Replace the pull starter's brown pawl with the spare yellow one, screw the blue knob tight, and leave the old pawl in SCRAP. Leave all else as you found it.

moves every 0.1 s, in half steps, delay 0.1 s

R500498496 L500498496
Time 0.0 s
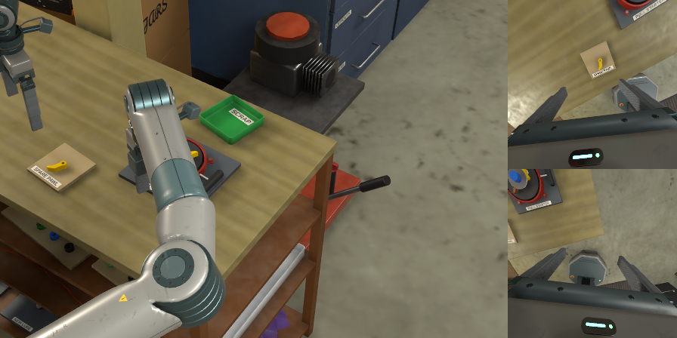C545 R460783501500600500555500417128e478727419 L376800592500600500556500417128e294717571

B502501496
B509504484
B518507468
L504500502 B527510453
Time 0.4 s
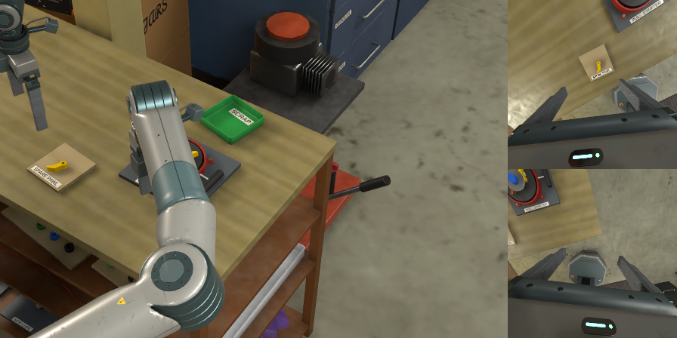C545 R463782499500600500553500415128e478727417 L381800592500600500553500415128e297717573

B535513441
B540515432
B543515427
B543515427
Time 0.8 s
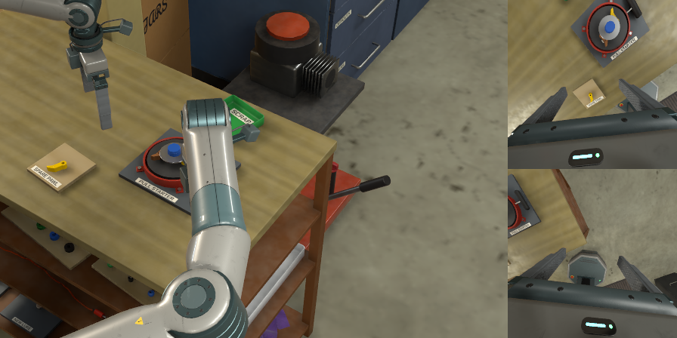C545 R487783489500600500537500407128e486727406 L422801595500600500538500407128e332717589

B541515429
B536513436
B530511446
B523508459
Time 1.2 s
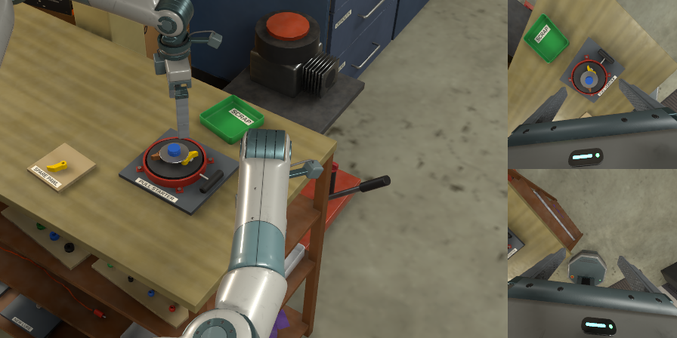C545 R507783473500600500521500402128e492727390 L462800589500600500521500402128e378717600

B514506474
hold
hold
hold
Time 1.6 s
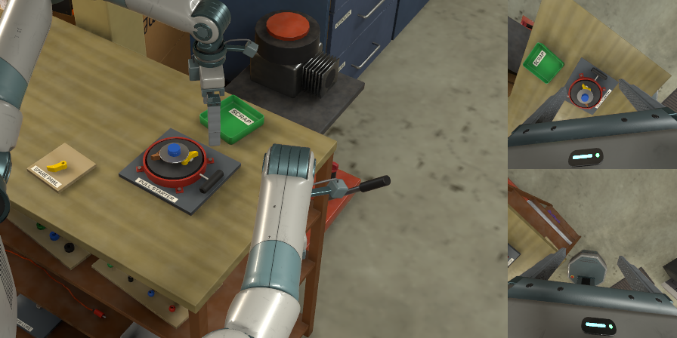C545 R515783465500600500512500401128e493727383 L480800584499600500513500401128e397717602

hold
hold
hold
hold
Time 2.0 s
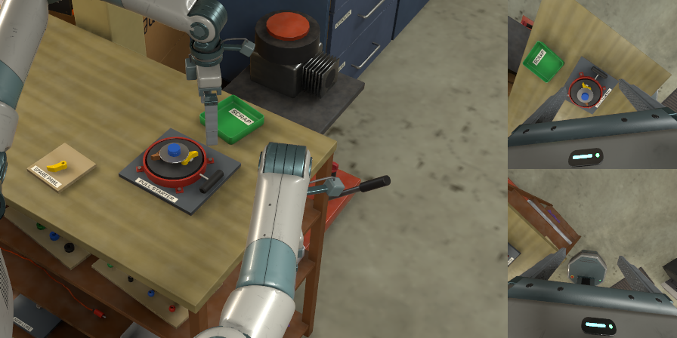C545 R515783465500600500513500401128e493727383 L479800584500600500513500401128e397717602

hold
L484504502500512500500
L473516507500524500460
L451534515500536500460
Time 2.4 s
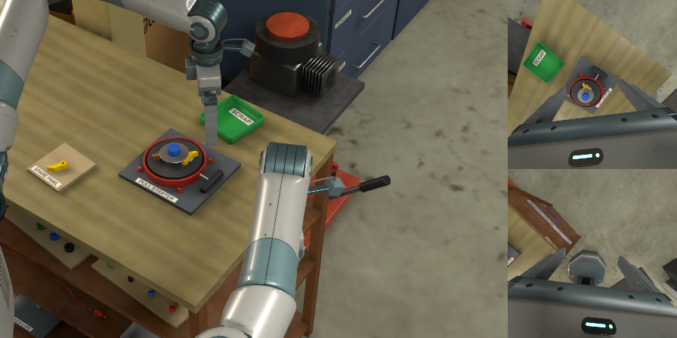C545 R514783465500600500513500401128e493727383 L478801584500600500509500400128e397717602

L434546522500544500460
L420558528500548500464
L416564528500550500500
L426566523502550500500
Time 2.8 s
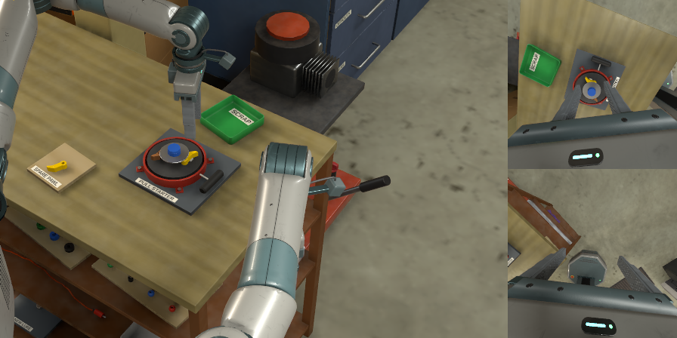C545 R515783465500600500513500401128e493727383 L470808588500600500488500401056e387727607

L443562516502550500500
R500500496 L465550509502550500500
L478536504500554500500
L490520501500580500500
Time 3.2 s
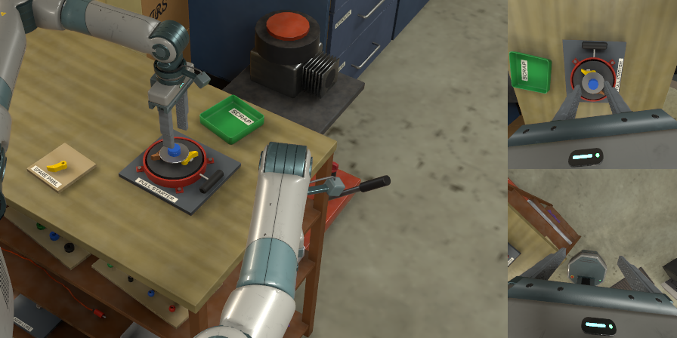C545 R514783465500600500513500401128e493727383 L459819591501600500459500409056e376743611

L494506499500608500500
L496500498502630500500e506498499
L498496498502638500500
L498498498500640500500
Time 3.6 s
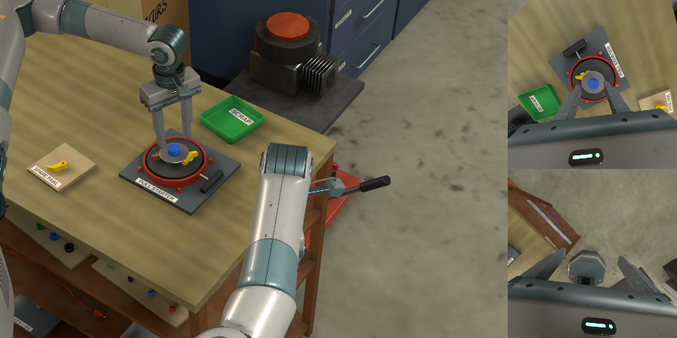C545 R515783465500600500513500401128e493727383 L458821592500600500412500453056e375746612

L498496498500640500500
L498498498500640500500
L498496498500640500500e506498499
L498498498500640500500
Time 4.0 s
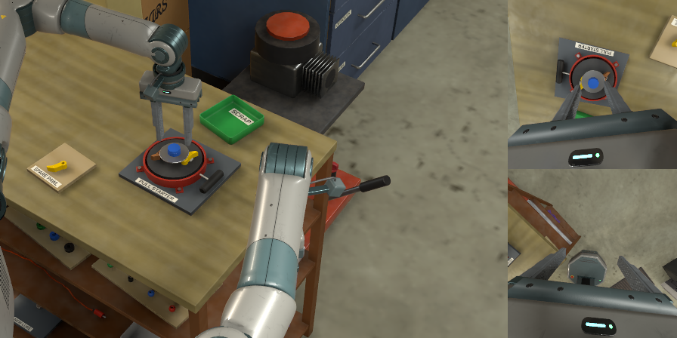C545 R515783465500600500513500401128e493727383 L458821592500600500403500524056e375746612

L498498498500640500500
L498498498500640498500
L498496496500634498500
L496496496500604500500
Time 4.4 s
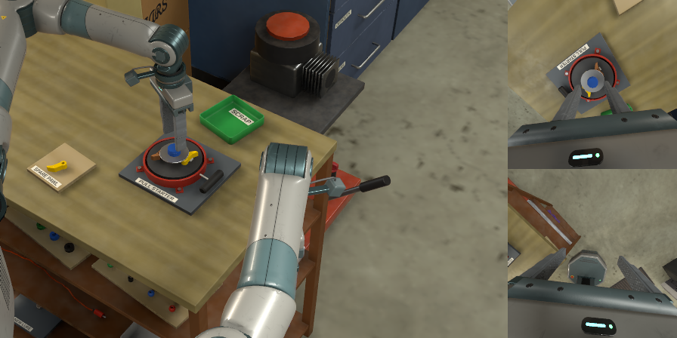C545 R515783465500600500513500401128e493727383 L458822592500600500461500592056e376746612

L496496498500570500500
L498500498500540500500
L498504498500524500500
L498504498
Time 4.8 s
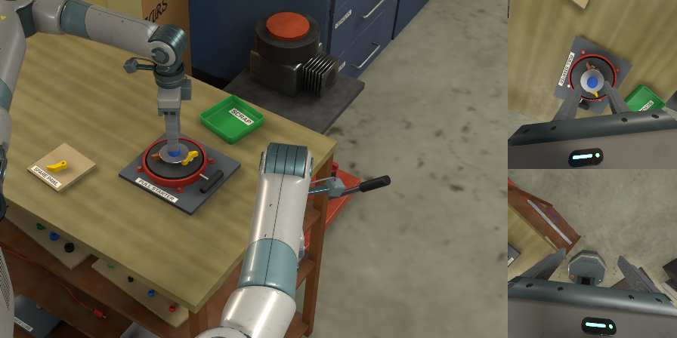C545 R515783465500600500513500401128e493727383 L458822592500600500502500600056e375747612

L498502498
hold
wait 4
L496494496
hold
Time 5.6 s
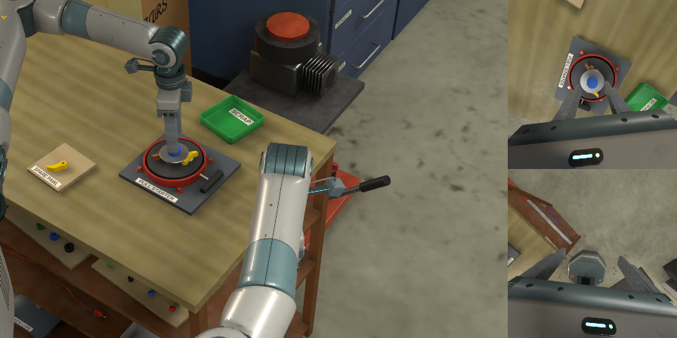C545 R515783465500600500513500401128e493727383 L458822592500600500505500600056e376746612

hold
hold
hold
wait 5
L496510496500508500487
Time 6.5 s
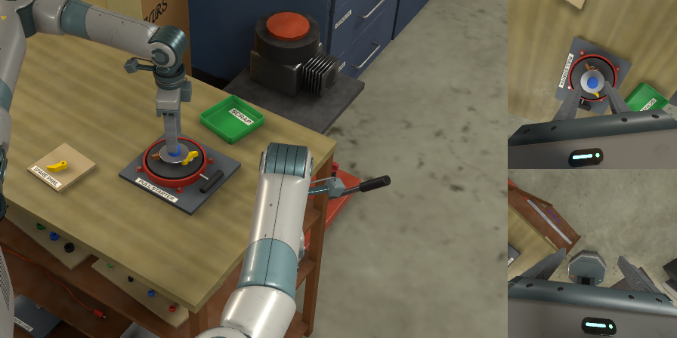C545 R515783465500600500513500401128e493727383 L458822592500600500505500600056e375747612

L496522496500514500500
L496532498500514500500
L496532498500510500500
L496526498
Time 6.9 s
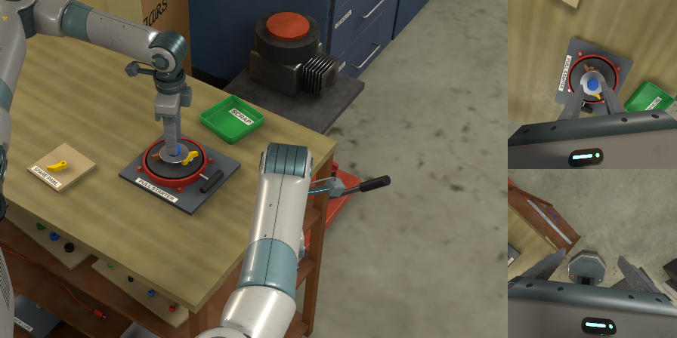C545 R515783465500600500513500401128e493727383 L458826592499600500511500599043e376747612

L496520498
hold
L498504498
hold
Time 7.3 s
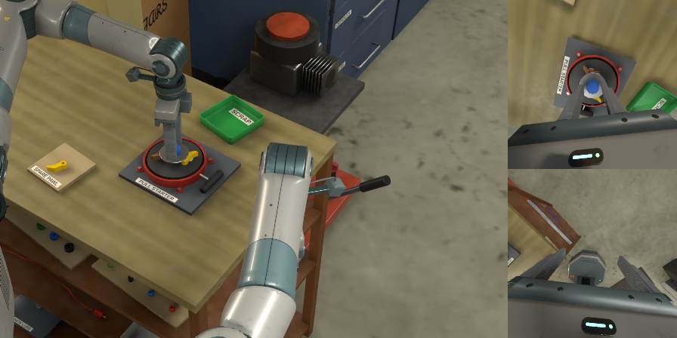C545 R515783465500600500513500401128e493727383 L457830592499600500513501599043e376747612

L498498498500500498476
hold
hold
hold
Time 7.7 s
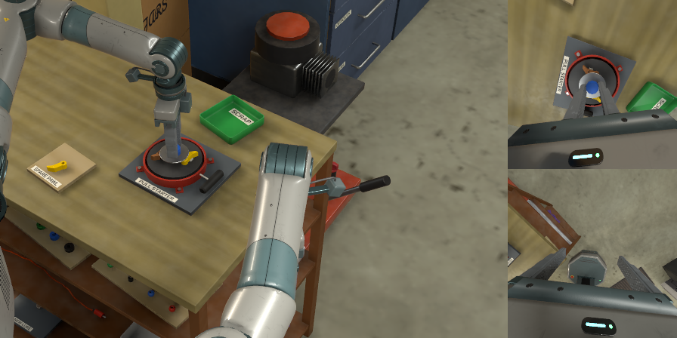C545 R515783465500600500513500401128e493727383 L458830592500600500513500599031e376748612

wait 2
L498496496500454500500
L498496496500408500500e508494499
L498496496500370500500
L496496496500358500500
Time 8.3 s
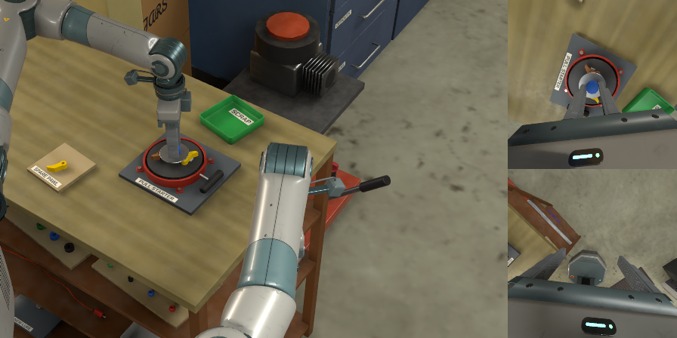C545 R515783465500600500513500401128e493727383 L458830592500600500501500600031e376748612

L496496496500356500500
L495496494500356500500e506494499
L497496494500356500500
L497496494498356500500
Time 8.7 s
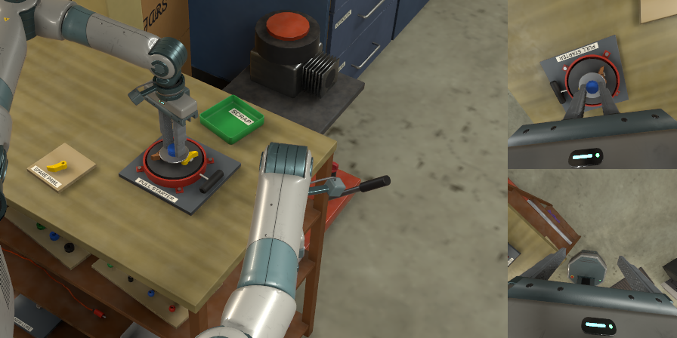C545 R515783465500600500513500401128e493727383 L458830592500600500422500562030e375748612

L497496494498356500500
L497496494498356500500e506496499
L497496494500356500500
L499496494500356500500
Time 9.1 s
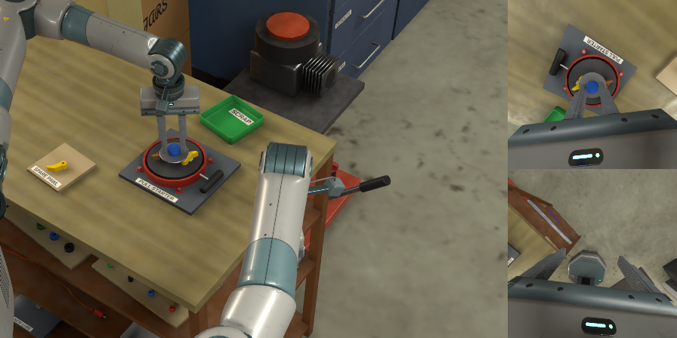C545 R514783465500600500513500401128e493727383 L457830592500600500401500483030e375748612

L499496494500356500500
L499496494500356498500
L499496494500356498500e504498500
L500496496500356498500
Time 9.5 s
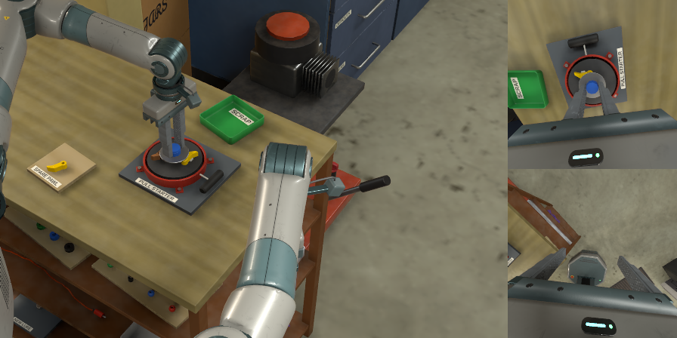C545 R514783465500600500513500401128e493727383 L457830592500600501447500415030e376747612

L502496496500358498500
L502496496500358498500
L502496496500356498500
L502496498502356498500e504496500
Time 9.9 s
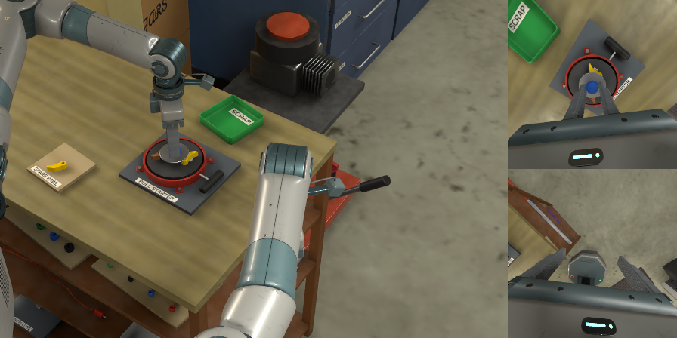C545 R514783465500600500513500401128e493727383 L457830592499600500527500404030e376747612

L500496498502356498500
L500496498502356500500
L500496498500356500500
L500496498500358500500
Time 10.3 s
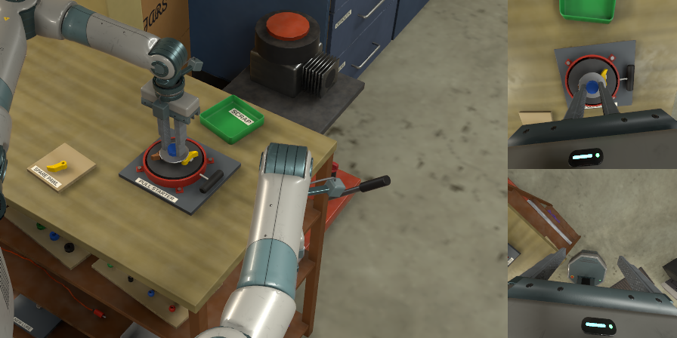C545 R515783465500600500513500401128e493727383 L457830592500600500590500456030e376747612

L500496498500358500500
L500496498500358500500e506494499
L498496498500358500500
L498496498500364500500
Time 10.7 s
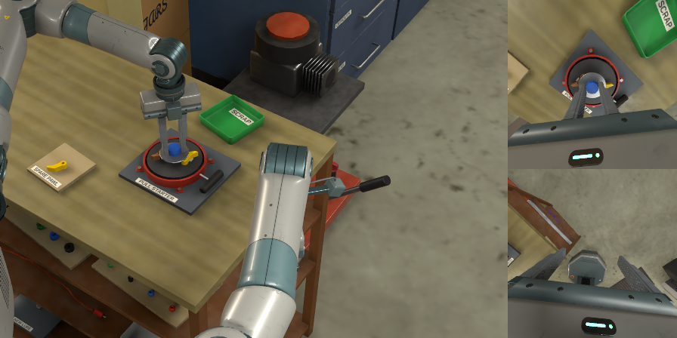C545 R515783465500600500513500401128e493727383 L457830592500600500596500528030e376746612

L498496498500404500500
L498496498500448500500
hold
hold
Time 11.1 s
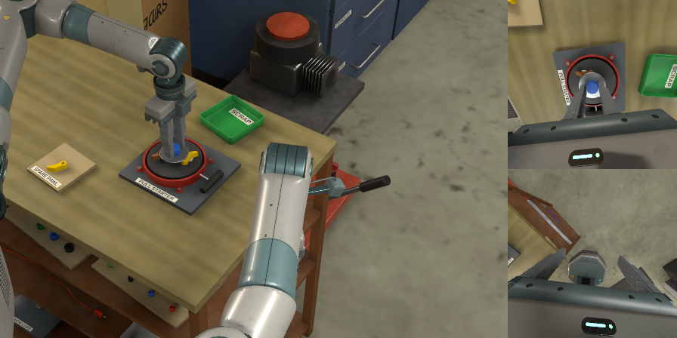C545 R515783465500600500513500401128e493727383 L458830592500600500554500584030e376747612

hold
L496496498500546500510
L496496498500594500500
L496496498500630500500e506498499
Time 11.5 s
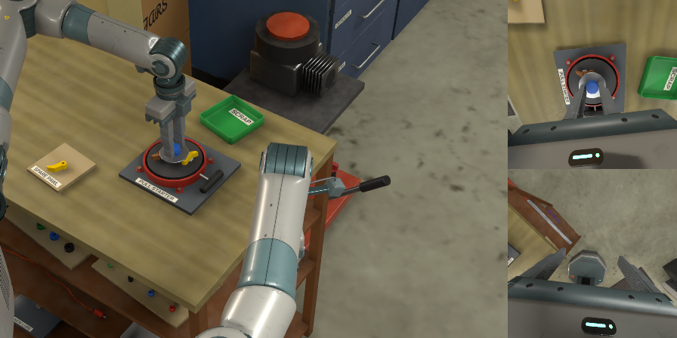C545 R515783465500600500513500401128e493727383 L458830592500600500556500583038e376747612

L498498498500640500500
L498498498500642500500
L498498498500642500500
L498496496500642500500
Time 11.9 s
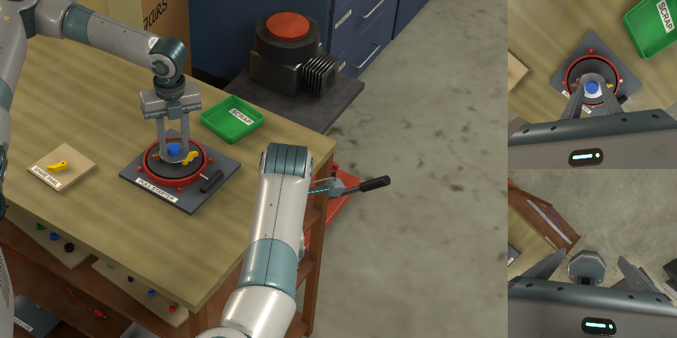C545 R515783465500600500513500401128e493727383 L458829592500600500598500519040e376747612

L498496496500642500500e506496499
L498498498500642500500
L496498498500642500500
L496498498500642500500
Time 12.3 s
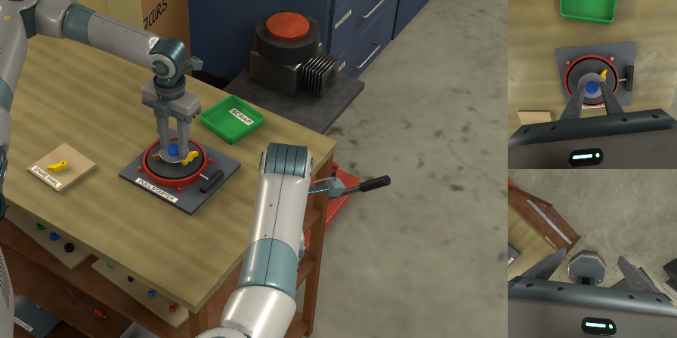C545 R515783465500600500513500401128e493727383 L458829591500600500580500440040e376747612

L496496498500642498500
L498496498500642498500
L498496498500642500500
L498498498502642500500e510492499
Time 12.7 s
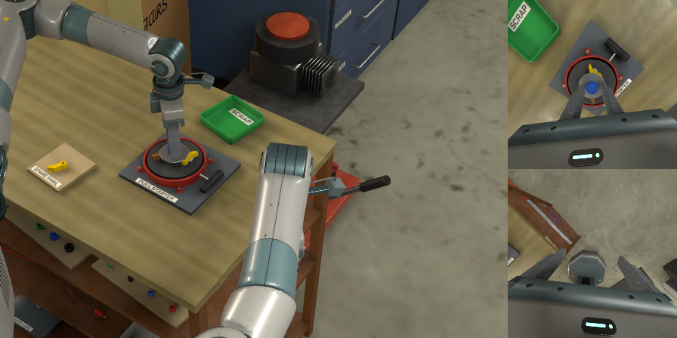C545 R515783465500600500513500401128e493727383 L457829592500600500519500402040e375748612

L498498498502642500500
L498498498500642500500
L498498498500642500500
L498496498500642500500
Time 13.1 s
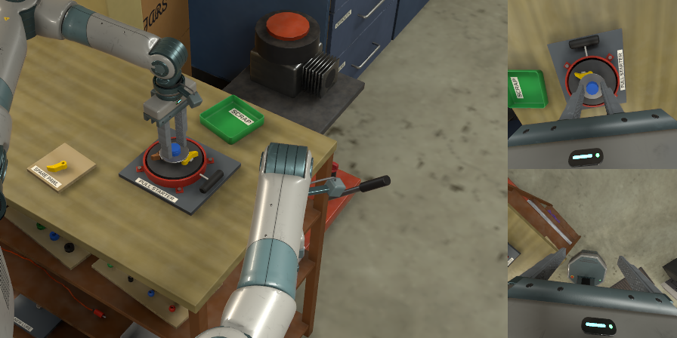C545 R515783465500600500513500401128e493727383 L458830592500600500440500420040e376748612

L498496498500644498500e502504500
L498496498500644498500
L496498498500642500500
L496498498500642500500
